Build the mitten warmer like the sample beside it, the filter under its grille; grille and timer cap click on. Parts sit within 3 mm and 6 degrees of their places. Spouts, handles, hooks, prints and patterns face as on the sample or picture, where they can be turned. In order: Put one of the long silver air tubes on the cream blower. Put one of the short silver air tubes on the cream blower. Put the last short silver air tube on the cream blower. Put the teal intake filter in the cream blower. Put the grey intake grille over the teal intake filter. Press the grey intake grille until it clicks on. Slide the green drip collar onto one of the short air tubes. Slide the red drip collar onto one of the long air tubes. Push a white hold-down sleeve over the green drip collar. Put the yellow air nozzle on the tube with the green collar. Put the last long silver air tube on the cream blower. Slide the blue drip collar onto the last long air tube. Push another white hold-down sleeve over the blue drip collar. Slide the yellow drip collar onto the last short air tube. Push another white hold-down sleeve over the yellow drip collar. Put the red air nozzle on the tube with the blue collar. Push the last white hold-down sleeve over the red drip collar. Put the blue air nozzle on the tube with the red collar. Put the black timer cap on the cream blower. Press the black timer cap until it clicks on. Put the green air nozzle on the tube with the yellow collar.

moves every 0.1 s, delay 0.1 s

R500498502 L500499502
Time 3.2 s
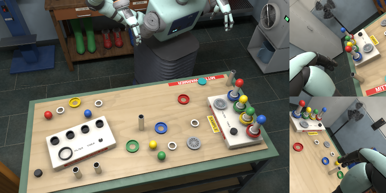C552 R486657452500600500553500415081t513490603i518589604m503590605e439657519 L580660478500600500447500585081t513510603i518411604m503410605e624639542

R501499501 L501500501
R501500501e497497498 L501500501e501499498
Re494493500 Le502496498
Re492490501 Le503493499
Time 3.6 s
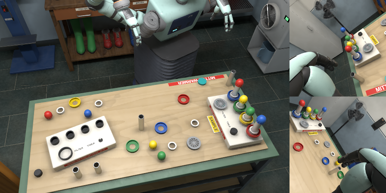C552 R486657452500600500553500415081t513490603i518589604m503590605e439656519 L581660477500600500447500585081t513510603i518411604m503410605e624639542

Re491488501 L500500502e504492498
Re491486501 Le504492499
Re492485502 L501500501e503491499
Re492486502 Le502492499
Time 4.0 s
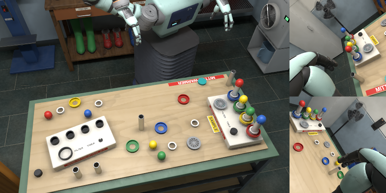C552 R486657452500600500553500415081t513490603i518589604m503590605e435651521 L580660478500600500447500585081t513510603i518411604m503410605e625635542

R500498501e493487502 L501499501e502493499
Re495489501 L500498502e501494500
R500498502 Le500495500
R501497502
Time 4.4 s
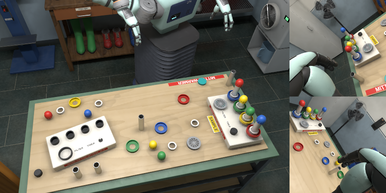C552 R486657452500600500553500415081t513490603i518589604m503590605e432645523 L580660478500600500447500585081t513510603i518411604m503410605e626631543

L501498501
hold
hold
hold
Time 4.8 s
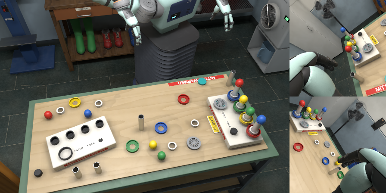C552 R486657452500600500553500415081t513490603i518589604m503590605e431644523 L580661477500600500447500585081t513510603i518411604m503410605e627630543

hold
R500498502 B501496500
B502487500
B504475500
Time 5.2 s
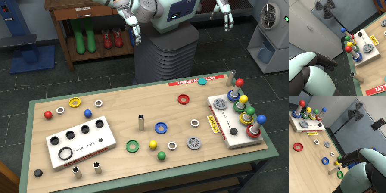C552 R486656452500600500553500415081t513490603i518589604m503590605e431644523 L580660477500600500447500585081t513510603i518411604m503410605e626630542

B506464500
B507453500
B509446500
B510442500
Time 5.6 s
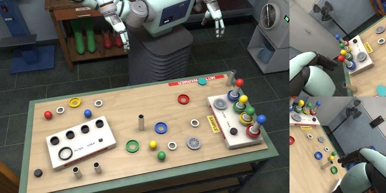C552 R472657440500600500553500415081t513490603i518589604m503590605e419644512 L566660465500600500447500585081t513510603i518411604m503410605e614630532

B510439500
B509440501
B509445501
B508451500
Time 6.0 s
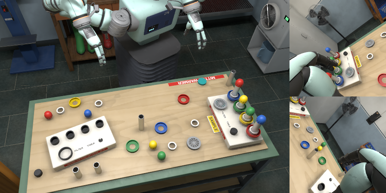C552 R451657421500600500553500415081t513490603i518589604m503590605e399644494 L545660447500600500447500585081t513510603i518411604m503410605e594630514

B506459500
B505469500
B503481500
hold
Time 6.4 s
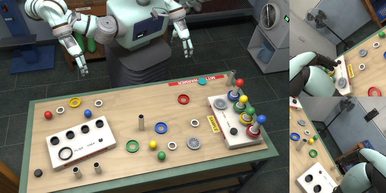C552 R438657410500600500553500415081t513490603i518589604m503590605e385644482 L532660435500600500447500585081t513510603i518411604m503410605e581630502

hold
hold
hold
hold
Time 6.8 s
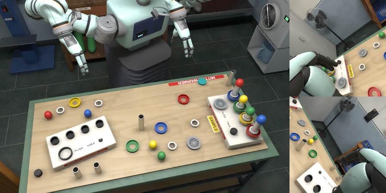C552 R439656411500600500553500415081t513490603i518589604m503590605e383644481 L534660437500600500447500585081t513510603i518411604m503410605e579630501

hold
hold
hold
L502498503
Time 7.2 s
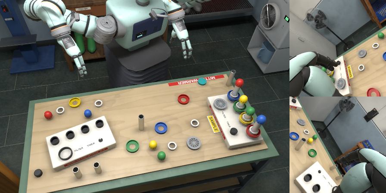C552 R438657410500600500553500415081t513490603i518589604m503590605e383644481 L532660435500600500447500585081t513510603i518411604m503410605e578630501

hold
Ri501500500
Rm501500500
Ri502500500m502500500
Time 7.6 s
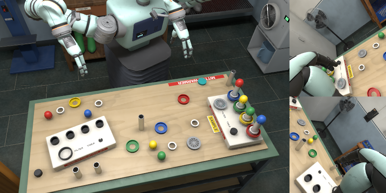C552 R438657410500600500553500415081t513490603i518589604m503590605e383644481 L532660436500600500447500585081t513510603i518411604m503410605e578630501

hold
hold
hold
hold
R501498501i500499500
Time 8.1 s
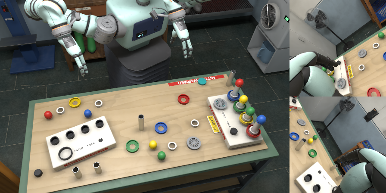C552 R438657410500600500553500415081t513490603i520589604m505590605e383644481 L533660436500600500447500585081t513510603i518411604m503410605e579630501

R505497499t500506501i500491501m500494500
R512498497t500511501i500486501m500488500e501503483
R523508493500501500500t500512501i500486501m500488500e502507474
R533520488t500512500i500488500m500488500
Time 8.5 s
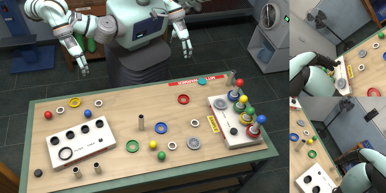C552 R441657409500600500553500415074t513495604i520580605m505584605e384645477 L532660436500600500447500585081t513510603i518411604m503410605e579630501

R539528486500501500500t500511500i500489500m500488500
R541530486499502500500t500512500i500490500m500488500
R541532486499502499500t500511500i500495500m500490500
R540533486499502499500t500504500i500496500m500495500
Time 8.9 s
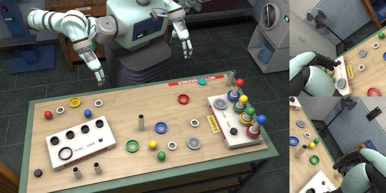C552 R457669402499600501551501414046t513509605i520566606m505569605e387647463 L533660435500600500447500585081t513510603i518411604m503410605e579630501

R539532486499502500500t500503500m500497500
R540533486500502500500t500504499i500496499m500497499
R540534486500502499500t501520495i499489497m500490497
R540533486499502499500t500504500i500498500m500498500
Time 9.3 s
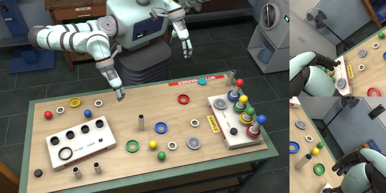C552 R475684396500600501548501413034t513515605i520561605m505563605e396656444 L532660436500600500447500585081t513510603i518411604m503410605e578630501

R538532487499502500500t500496501i500504501m500502501
R534531489
R524525493499501500500
R514517496
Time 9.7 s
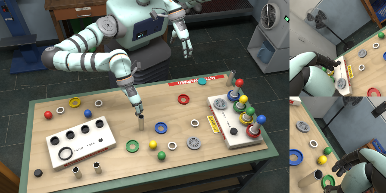C552 R491699389500600501546501411030t513519604i520561605m505561605e409668429 L533660435500600500447500585081t513510603i518411604m503410605e578630501

R506509499
hold
hold
hold
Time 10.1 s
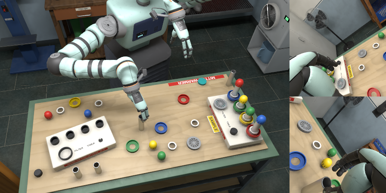C552 R495704388500600500546500411033t513517605i520562606m505562605e412671426 L532660436500600500447500585081t513510603i518411604m503410605e578630501

hold
hold
R500497502
R500496502
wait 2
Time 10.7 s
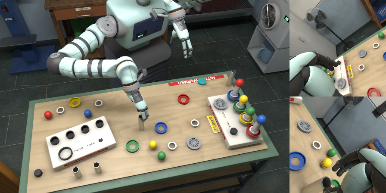C552 R495704388500600500546500411033t513517605i520562606m505562605e412671426 L532660436500600500447500585081t513510603i518411604m503410605e578630501

R500498502
hold
Re501496500
R501498502e500484502
Re501478504 Le500501499
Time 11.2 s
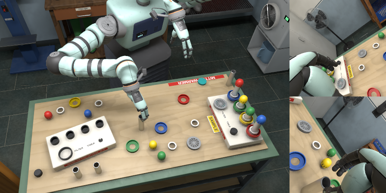C552 R495704388500600500546500411033t513517605i520562606m505562605e412670427 L532660435500600500447500585081t513510603i518411604m503410605e578630501

Re500478505
Re502480504
Re502481504
Re503481504
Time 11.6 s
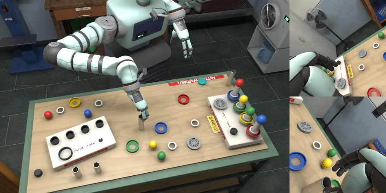C552 R495704388500600500546500411033t513517605i520562606m505562605e412660429 L533660436500600500447500585081t513510603i518411604m503410605e578630501

Re504481504
Re505484503
Re506482504
Re507481504
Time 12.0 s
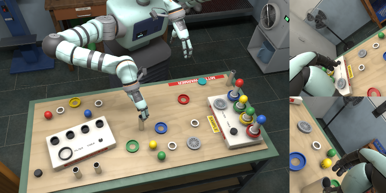C552 R495704388500600500546500411033t513517605i520562606m505562605e413652431 L532660436500600500447500585081t513510603i518411604m503410605e578630501

Re507481505
Re509480505
Re510481505
hold
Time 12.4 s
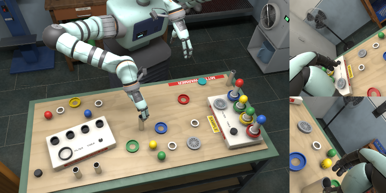C552 R495704388500600500546500411033t513517605i520562606m505562605e415643434 L532660436500600500447500585081t513510603i518411604m503410605e578630501

hold
hold
R499507501
R499514502t500504500i500497500m500497500
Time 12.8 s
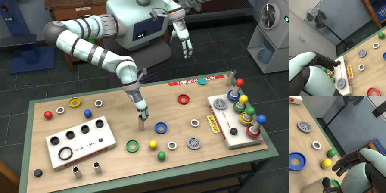C552 R495704388500600500546500411033t513517605i520562606m505562605e416640435 L532660436500600500447500585081t513510603i518411604m503410605e578630501

R500515502t500506500i500495500m500495500e502510493
R500513501i500494500m500495500e501513492
R500508501t500505500i500494500m500495500
Rt500504500i500494500m500495500
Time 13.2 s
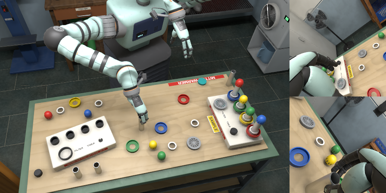C552 R495711388500600500546500411023t513522605i520557606m505557605e416644432 L532660436500600500447500585081t513510603i518411604m503410605e578630501

Rt500502500i500494500m500495500
Rt500499500i500499500m500495500
Rt500502499i500497499m500499499
Rt501510497i500495498m500498498
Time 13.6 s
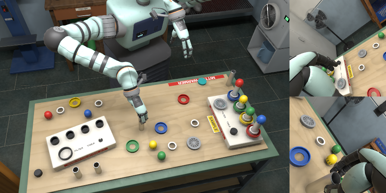C552 R495711388500600500546500411020t513521605i520554606m505552606e416645432 L532660436500600500447500585081t513510603i518411604m503410605e578630501

R500497502t501517496i499492498m500496498
R499490502t502518495i499491498m500494498
R497482502i498491497
R485476502500501500500i498490496m500492497
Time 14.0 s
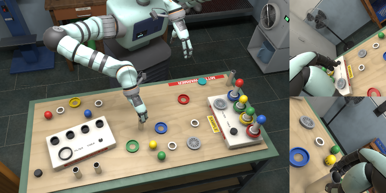C552 R494709388500600500546500411016t513524604i521554606m505553605e416644433 L532660435500600500447500585081t513510603i518411604m503410605e578630501

R472474502500502500500
R461477501500503500500t502517495i498489497
R453481501500503501500t502518494
R449485501500503501500
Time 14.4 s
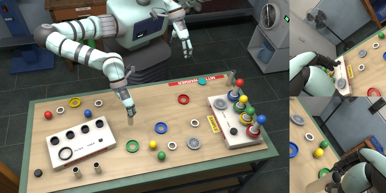C552 R480699388500600500543500410016t513524604i520554606m506552605e404647439 L532660436500600500447500585081t513510603i518411604m503410605e578630501

R449487501500503500500
R451488501500503500500
R454491501500503501500e478526522
R466497501e487519515
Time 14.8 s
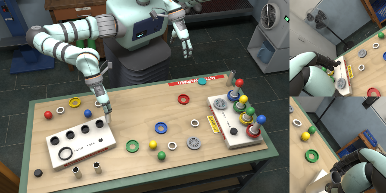C552 R458694388501600500539499408016t513524604i520554606m506552605e389658451 L532660436500600500447500585081t513510603i518411604m503410605e579630501

R481502501500501501500e493509509
R491502501e498503503
hold
hold
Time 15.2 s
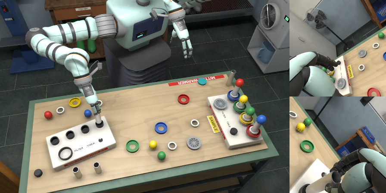C552 R450695388500600500538500407016t513524604i520554606m506552605e385664457 L532660435500600500447500585081t513510603i518411604m503410605e579630501

hold
R500500502
R499502502499500498500
R499503503499500497500
R499503503
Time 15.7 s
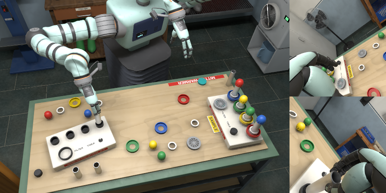C552 R450696388501600499538499407016t513524604i520554606m506552605e384665457 L532660436500600500447500585081t513510603i518411604m503410605e579630501

R499505502500500499500
R500506502
R500508502
R500510502
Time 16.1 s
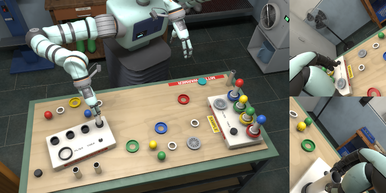C552 R450699388503600499538498407016t513524604i520554606m506552605e384666459 L532660436500600500447500585081t513510603i518411604m503410605e579630501

R500510501
R501510501
R500507501
R500504501
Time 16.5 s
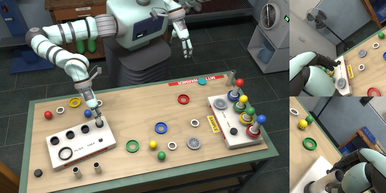C552 R450703388503600499538498407016t512524604i520553606m506553605e383666459 L532660436500600500447500585081t513510603i518411604m503410605e578630501

hold
Rt504517494
Rt503513496i498492497m499494497
Rt501505499i499497499m500498499
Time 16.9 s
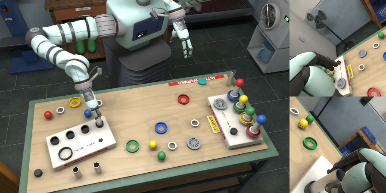C552 R450703388503600499538498407016t513524604i520553606m506553605e383666459 L532660436500600500447500585081t513510603i518411604m503410605e578630501

Rt499500500i500501500m500501500
Rt499499500i500501500m501502501
R500500502t500499500i500502500m500502500
Rt500498500i500502500m500503500
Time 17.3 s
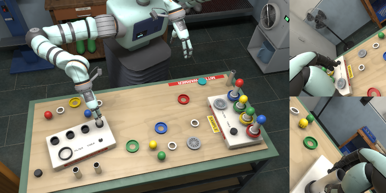C552 R450704388503600499538498407019t512522605i520554606m506554605e383666459 L532660436500600500447500585081t513510603i518411604m503410605e578630501

Rt500496500i500506500m500505500
hold
Rt500499500i500503499
hold
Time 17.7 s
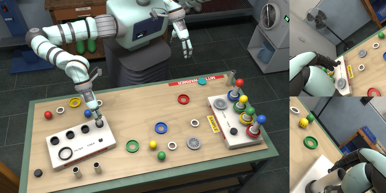C552 R450704388503600499538498407027t512519604i520559606m506558605e383666459 L532660436500600500447500585081t513510603i518411604m503410605e579630501

R500497501i500499500
R500489502
R501481503
R501478503e502500496
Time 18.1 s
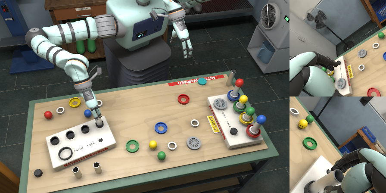C552 R450701388503600499538498407028t512519604i520559606m506559605e383666459 L532660436500600500447500585081t513510603i518411604m503410605e579630501

R501479502
R500487502
R500495502
hold
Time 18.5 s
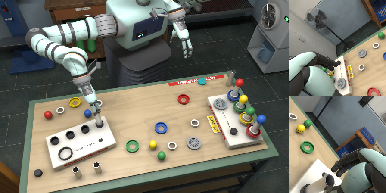C552 R450695389503600499538498407027t512519604i520559606m506559605e384666458 L532660436500600500447500585081t513510603i518411604m503410605e579630501

Rt500503500i500496500m499497500
Rt500508500i500494500m499492500
Rt500510500i500494500m500490500
Rt500504500i500494500m500495500
Rt500504500i500494500m500496500
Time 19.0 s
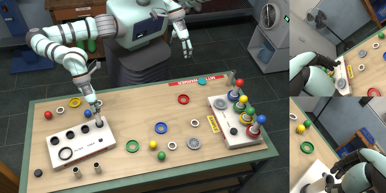C552 R450695389503600499538498407015t512526605i520554606m505553605e384666458 L532660436500600500447500585081t513510603i518411604m503410605e579630501

Rt501505499i499496499m500497499
Rt502519493i498490496m499490496
Rt500502499i499498499m500499499
Rt501512495i499493498m500494498
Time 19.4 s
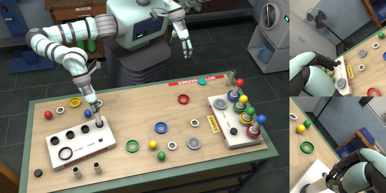C552 R450695389503600499538498407001t513534603i520547604m505547604e384666458 L532660436500600500447500585081t513510603i518411604m503410605e579630501

R500503501t499493503i501503502m501504502
R500508501t501504499i500499500m500498500
R500509502t500493503i500503501m500504502
R500512502i501504501
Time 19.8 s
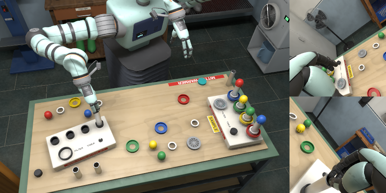C552 R450696388503600499538498407000t513535603i519545604m505545603e384666458 L532660436500600500447500585081t513510603i518411604m503410605e579630501

R500510501i501505502m500506503
Ri501506502
R500506501t500495501i501507502m500507503
Rt500494501m501507503
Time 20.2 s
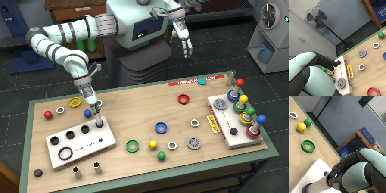C552 R450698389504600498538497407000t513534604i519545604m505545603e384666459 L533660436500600500447500585081t513510603i518411604m503410605e578630501

Rt500493502i501508503m501508504
Rt500492502i502508503
Rt500491502i502509503m501508504
R500501501i502510503m501508504
R500492501t500489502i502511503m501509504
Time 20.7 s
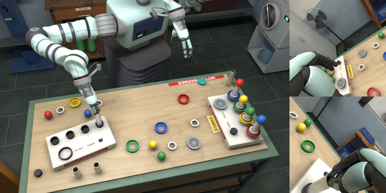C552 R450698389504600498538497407000t513534603i519545604m505546604e384666459 L532660436500600500447500585081t513510603i518411604m503410605e578630501

R500486498t500483501i501515501m500514503
R501485494500501500500t500488500i499510499m500512500
R502492484500502500500m499508498
R503503469500504501500i499502499m500502498
